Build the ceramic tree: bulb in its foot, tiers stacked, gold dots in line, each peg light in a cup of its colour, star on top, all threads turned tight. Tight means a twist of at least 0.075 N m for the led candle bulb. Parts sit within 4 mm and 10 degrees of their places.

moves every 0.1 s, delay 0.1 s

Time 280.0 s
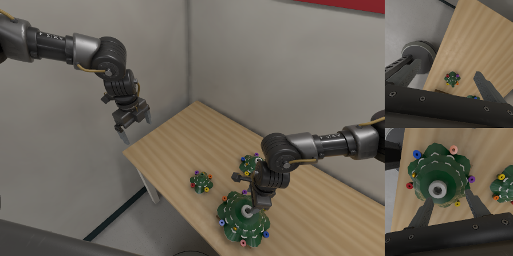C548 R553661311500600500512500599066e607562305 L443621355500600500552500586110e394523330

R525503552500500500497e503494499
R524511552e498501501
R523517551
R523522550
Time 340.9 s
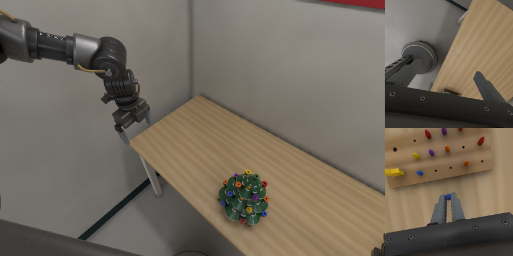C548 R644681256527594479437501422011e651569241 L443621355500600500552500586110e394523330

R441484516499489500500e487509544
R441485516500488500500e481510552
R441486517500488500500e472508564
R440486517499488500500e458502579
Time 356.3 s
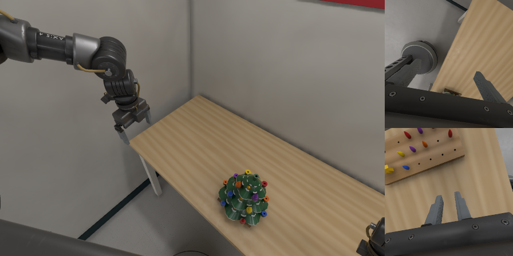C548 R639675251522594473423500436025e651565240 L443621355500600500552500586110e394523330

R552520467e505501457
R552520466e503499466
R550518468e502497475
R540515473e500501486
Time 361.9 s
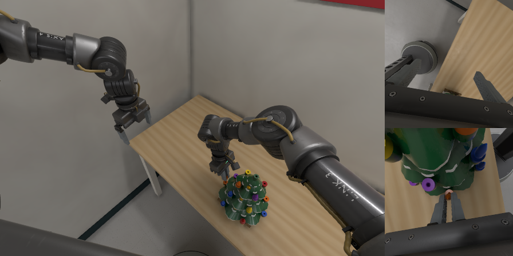C548 R532676335525594476431500428011e546573314 L443621355500600500552500586110e394523330

hold
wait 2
R502505500
R503510499
R502512499
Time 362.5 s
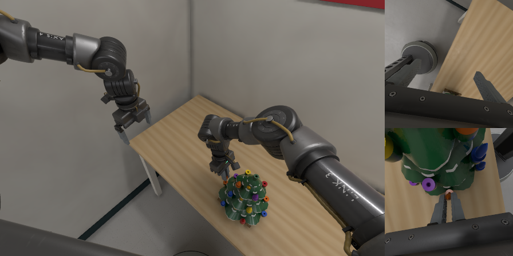C548 R533678335525594476431500428011e545575314 L443621355500600500552500586110e394523330

R501510500
R500511500
R500511500e495514495
Re498511496
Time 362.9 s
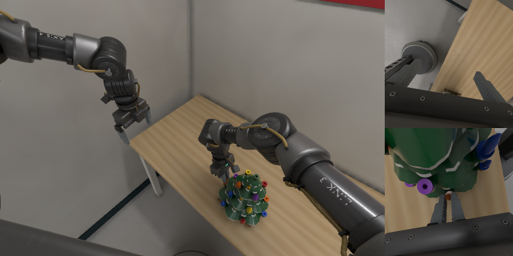C548 R533682335525594476431500428011e543579312 L443621355500600500552500586110e394523330

R500502500
hold
hold
R500500500500500500511
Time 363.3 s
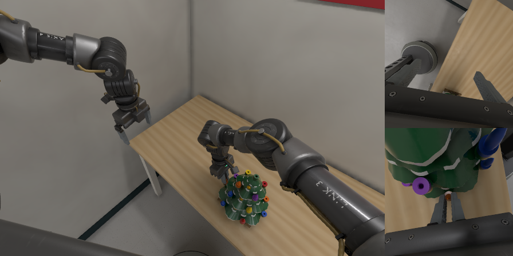C548 R533684335525594476431500428011e543581311 L443621355500600500552500586110e394523330

hold
hold
hold
R499498500
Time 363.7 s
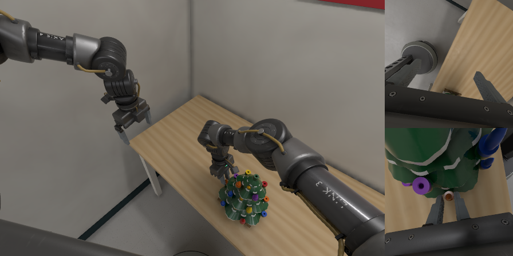C548 R533684335525594476431500428022e543581311 L443621355500600500552500586110e394523330

R495490505
R492480511
R500468517
R514459521
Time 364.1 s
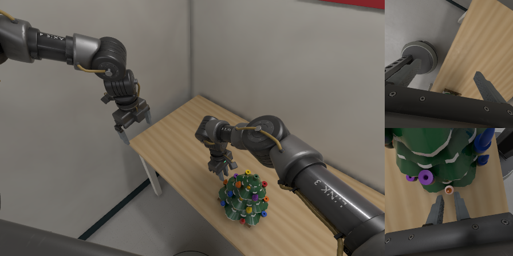C548 R531675340525594476431500428022e541576313 L443621355500600500552500586110e394523330

R531456519
R544457514
R555463505500501500500
R559473495
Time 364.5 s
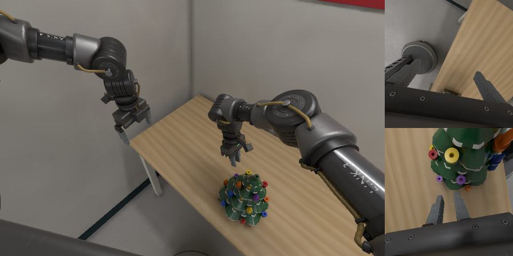C548 R549658346525594477431500428022e558560317 L443621355500600500552500586110e394523330

R561484485500501500500
R562492478
R559499472500502500500
R558504469
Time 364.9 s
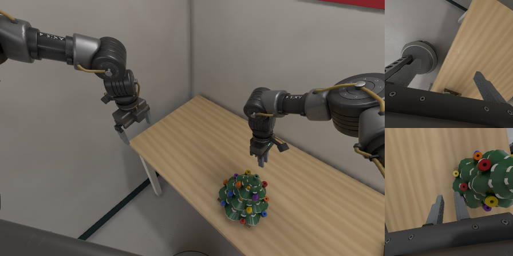C548 R575653337524594477429501429022e587553314 L443621355500600500552500586110e394523330

R556508465499501500500
R554511463499501500500e551499477
R552513461e548500474
R551514459500501500500e547503471
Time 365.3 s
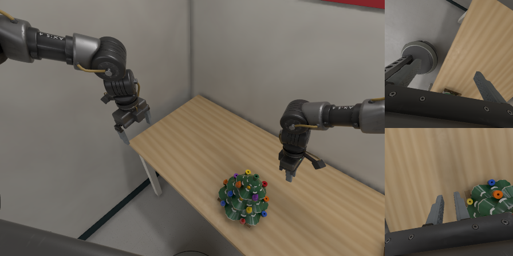C548 R598658322524594476429500430022e610552303 L443621355500600500552500586110e394523330

R550515458
R548516457500501500500e544513463
R547517456e541515460
R547517456500500500503e540517454
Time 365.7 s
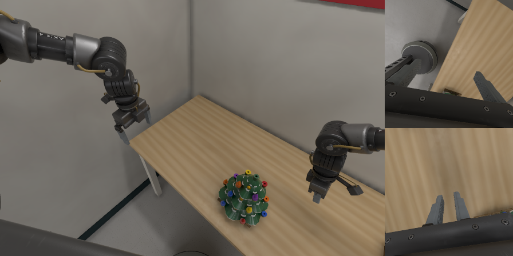C548 R620665303523594475428500431022e629556287 L443621355500600500552500586110e394523330

R545517456e536515452
R545518454e532516450
R543517454e528515448
R543517453e524514447
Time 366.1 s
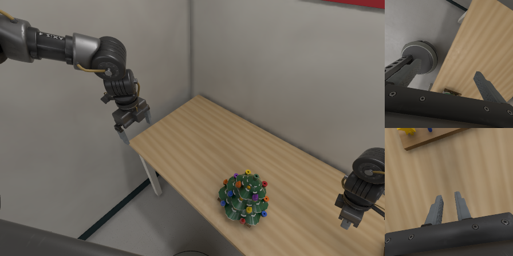C548 R639672284523594476428500431025e644563265 L443621355500600500552500586110e394523330

R543517453e519511450
R543517452e516508449
R542516451e512505454
R541515451e509502458
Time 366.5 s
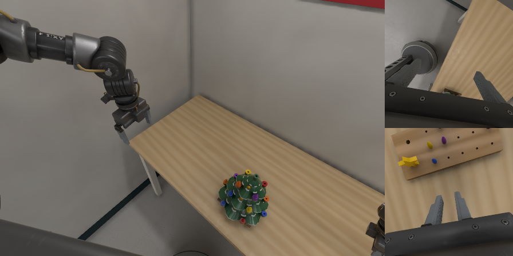C548 R658680263523594475428500431025e651566244 L443621355500600500552500586110e394523330

R540515451
R538514452
R530511461
R522509472
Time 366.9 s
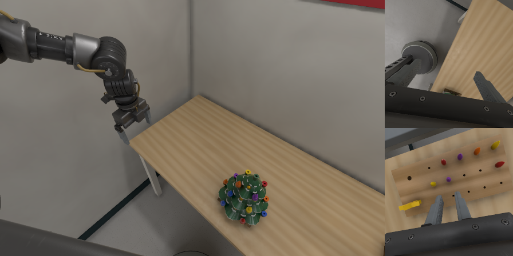C548 R674686243523594476428500431025e653567230 L443621355500600500552500586110e394523330

R511505485
hold
hold
hold
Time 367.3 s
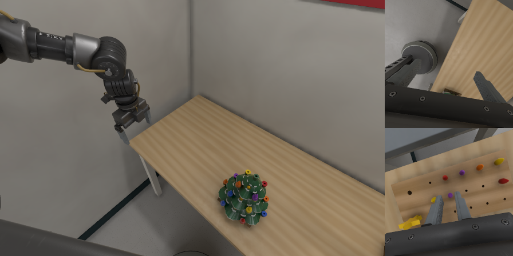C548 R677687239523594476428500431025e653567228 L443621355500600500552500586110e394523330

R500500500
hold
R500507500499501500500
R499520500
R499525501
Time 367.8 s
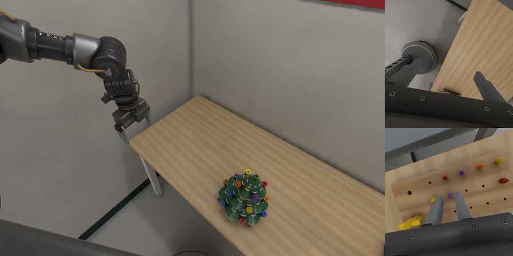C548 R677690239523594475427500432025e652570232 L443621356500600500552500586110e394523331

R499518501500500499500
R500509500500500499484
hold
hold
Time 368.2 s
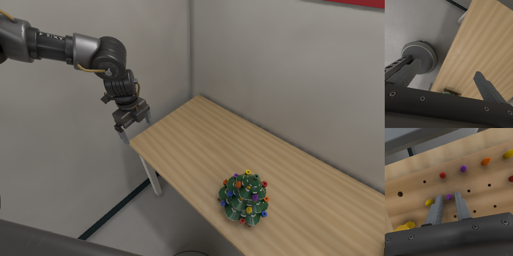C548 R676696239524594474427500432015e651574234 L443621355500600500552500586110e394523330

hold
R500494501
R500483501500500500497
R492477508
